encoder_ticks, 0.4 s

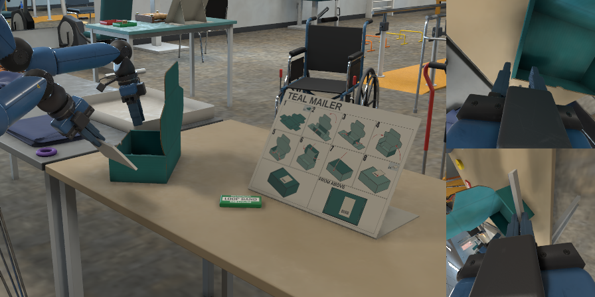R joints -38 -35 131 -28 -64 133, 339 -129 172, 67 0 -74, -74 0 -67, 6. L joints -8 29 64 8 -83 -37, 636 111 121, 16 -16 -98, -69 -72 0, 38. Torso joints 795. Base. Camera -432 -1443 639, 64 70 -31, 74 -68 0
1613,1647,3542,1734,1325,3566,6,1962,2375,2778,2137,1106,1631,38,795,0,0,2048

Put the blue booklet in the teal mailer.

1609,1644,3543,1730,1324,3571,0,1949,2435,2672,2151,1156,1584,38,795,0,0,2048
